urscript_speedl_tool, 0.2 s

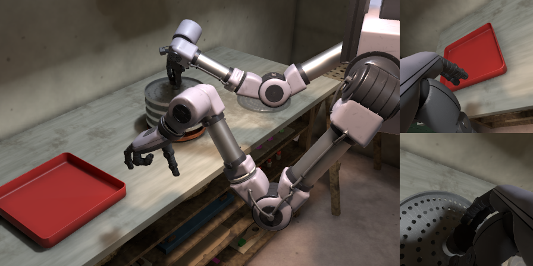R -89 668 1438, 0 100 -1, -32 1 95, 49, tips 15 14 124, 23 79 125, 5 78 125, -11 40 66, -27 38 59. L -119 666 921, 0 100 0, 94 0 -35, 96, tips 15 12 123, 26 -105 124, 5 -106 125, -11 -40 66, -27 -38 60. Base. Camera 866, 0 52 85, 100 1 0

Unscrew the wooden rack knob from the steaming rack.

speedl(in_tool([0.001, 0.002, 0.000, -0.01, 0.04, 2.03]), a=5) # right
rq_move(124) # right
set_thumb([0.000, 0.000, 0.000]) # right
set_index([0.000, 0.000, 0.000]) # right
set_middle([0.000, 0.000, 0.000]) # right
set_ring([0.000, 0.000, 0.000]) # right
set_little([0.000, 0.000, 0.000]) # right
speedl(in_tool([0.000, 0.000, 0.000, 0.00, 0.00, 0.00]), a=5) # left
rq_move(0) # left
set_thumb([0.000, 0.000, 0.000]) # left
set_index([0.000, 0.000, 0.000]) # left
set_middle([0.000, 0.000, 0.000]) # left
set_ring([0.000, 0.000, 0.000]) # left
set_little([0.000, 0.000, 0.000]) # left
set_base([0.000, 0.000, 0.00])
